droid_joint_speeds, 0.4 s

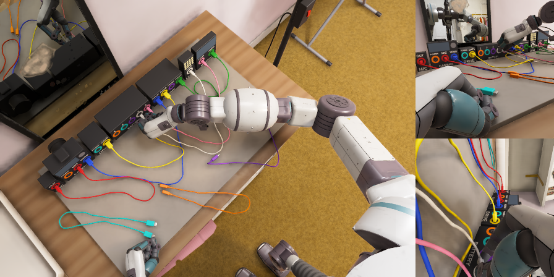R joints 66 36 -56 96 51 -33 -60, 834 -43 65, 80 4 -59, -2 100 3, 0, tips 23 45 153, 24 71 155, 9 56 78. L joints 2 14 18 126 64 -64 -14, 484 238 -6, 14 -55 -82, -94 18 -29, 0, tips 46 -81 125, 29 -56 79, 8 -50 80. Torso joints 481. Base. Camera 374 84 1095, 22 -22 -95, -70 -71 0

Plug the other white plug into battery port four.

[0.04, -0.02, -0.03, -0.08, 0.08, 0.03, -0.07, 1.00, 0.007, 0.048, -0.028, 0.011, -0.046, -0.028, 0.000, 0.000, 0.003, 0.00, 0.00, 0.00, 0.00, 0.00, 0.00, 0.00, 1.00, 0.000, 0.000, 0.000, 0.000, 0.000, 0.000, 0.000, 0.000, 0.000, 0.000, 0.000, 0.000, 0.000]
